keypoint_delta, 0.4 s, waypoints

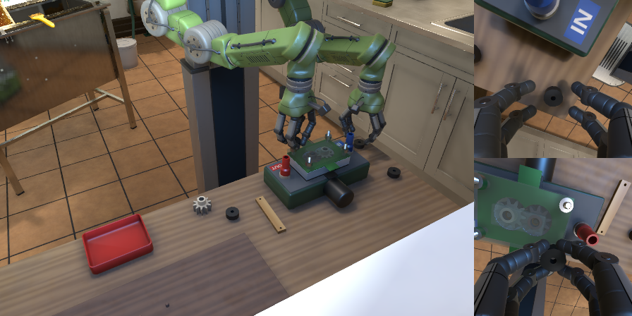R 129 551 775, 0 100 0, -73 0 -68, 7, tips 19 -11 146, 18 12 145, -18 12 146, -18 -12 146. L 343 629 906, 0 100 0, -78 0 63, 44, tips 18 30 147, 18 -30 147, -18 -30 147, -18 30 147. Base. Camera 1548, -2 61 79, 100 3 0

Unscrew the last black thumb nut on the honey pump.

R500499500495501510504501491t500498500i500503500m500503500r500497500 L500500500t500500500i500500500m500500500r500500501 B500500500
